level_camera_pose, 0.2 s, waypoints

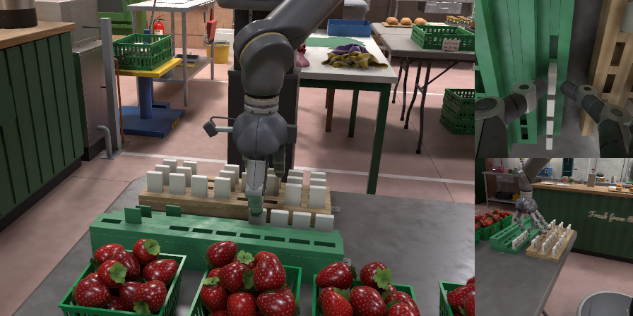R 47 415 794, 0 100 0, 17 0 98, 17, tips 0 -22 176, 30 123 159, 0 19 178, -30 119 162. Base. Camera 500, 1 38 92, 100 -2 0
R512604449500600500517500598017t500500500i500500500m500500500r500500500 B500500500

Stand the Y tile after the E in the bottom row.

R515599452500600500517500599018t500499500i500501499r500506494
